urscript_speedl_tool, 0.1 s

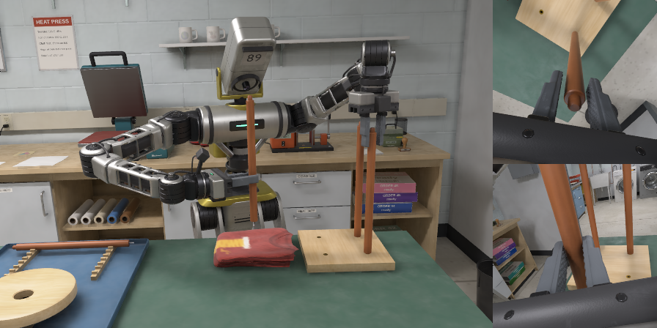R 3 323 1103, 93 0 37, 37 0 -93, 19. L 302 228 1068, 0 100 0, 94 0 33, 29. Base. Camera 553, -1 25 97, 100 3 0

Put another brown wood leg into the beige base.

speedl(in_tool([0.000, 0.000, 0.000, 0.00, 0.00, 0.00]), a=5) # right
rq_move(255) # right
speedl(in_tool([0.004, 0.004, 0.003, -0.05, -0.01, -2.24]), a=5) # left
rq_move(187) # left
set_base([0.000, 0.000, 0.00])
